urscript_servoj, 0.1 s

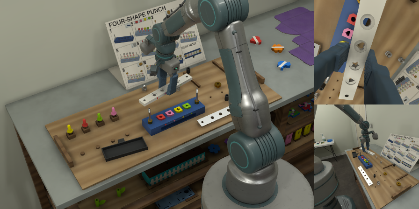R joints 10 23 110 2 43 78, 543 -82 144, 9 1 -100, 100 1 9, 33. Torso joints 191. Base. Camera -482 761 1174, 60 -47 -65, -64 -77 -4
servoj([0.1711, 0.3934, 1.9164, 0.0360, 0.7470, 1.3632])
rq_move(161)
set_torso([0.191])
set_base([0.000, 0.000, 0.0000])

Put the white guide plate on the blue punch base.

servoj([0.1862, 0.3867, 1.9552, 0.0052, 0.7144, 1.5352])
rq_move(188)
